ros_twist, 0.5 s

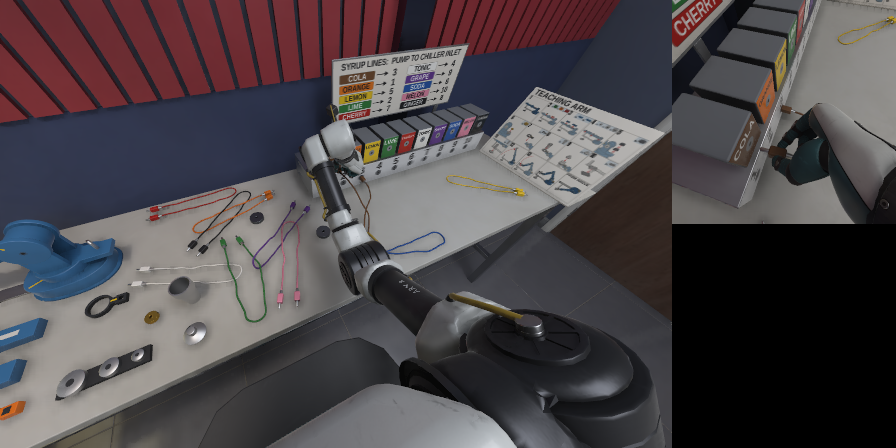R 646 -320 138, 52 22 -83, -1 -97 -26, 2, tips 15 35 124, 16 58 125, 7 45 63, -10 42 56, -22 42 51. Base. Head -25 48. Camera 80 -37 600, 58 -28 -76, -42 -91 1

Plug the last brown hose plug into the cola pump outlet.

twist: {linear: {x: 0.019, y: -0.002, z: -0.003}, angular: {x: -0.01, y: -0.03, z: -0.13}}
gripper: {position: 0.001}
thumb: {thumb_x: 0.000, thumb_y: 0.000, thumb_z: 0.000}
index: {index_x: 0.000, index_y: 0.000, index_z: 0.000}
middle: {middle_x: 0.000, middle_y: 0.000, middle_z: 0.000}
ring: {ring_x: 0.000, ring_y: 0.000, ring_z: 0.000}
little: {little_x: 0.000, little_y: 0.000, little_z: 0.000}
cmd_vel: {linear: {x: 0.000, y: 0.000}, angular: {z: 0.000}}
head: {pan: 0.00, tilt: 0.00}
